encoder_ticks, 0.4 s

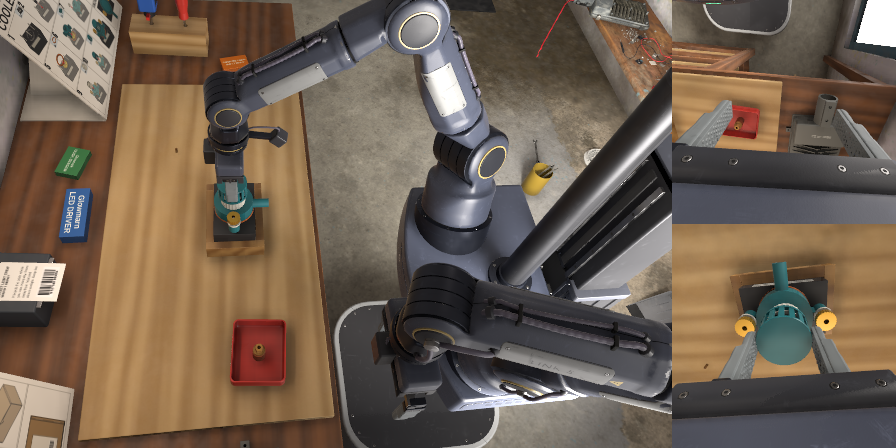R joints -23 36 -27 88 -6 59 5, 515 -205 165, 0 -1 -100, 2 100 -1, 56. L joints -27 -9 -8 115 -20 81 23, 296 217 299, 0 0 -100, 0 100 0, 110. Torso joints 513. Base. Camera 491 411 1013, -17 -51 -84, -99 12 12
1783,2463,1742,3044,1982,2725,2106,56,1742,1943,1955,3358,1815,2974,2313,110,513,0,0,2048

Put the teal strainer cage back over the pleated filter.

1784,2466,1743,3046,1983,2719,2106,47,1742,1943,1955,3358,1815,2974,2313,110,513,0,0,2048
